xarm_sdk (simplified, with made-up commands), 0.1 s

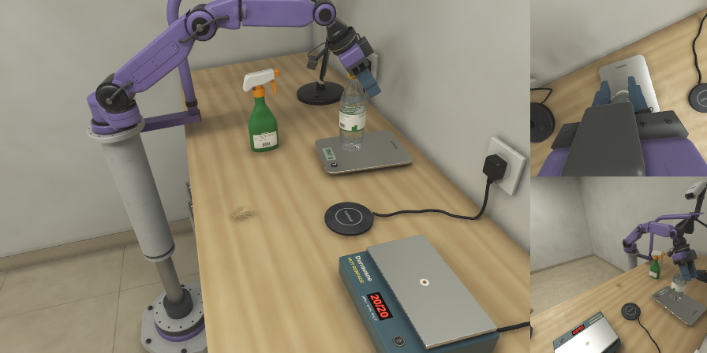R 278 671 1085, 13 51 -85, 97 -24 0, 34. Camera 1129 261 1493, -81 12 -58, 21 97 -10
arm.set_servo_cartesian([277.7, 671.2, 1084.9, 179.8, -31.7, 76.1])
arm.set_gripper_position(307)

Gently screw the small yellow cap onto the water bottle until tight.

arm.set_servo_cartesian([281.7, 671.0, 1062.9, 179.9, -32.2, 71.1])
arm.set_gripper_position(220)
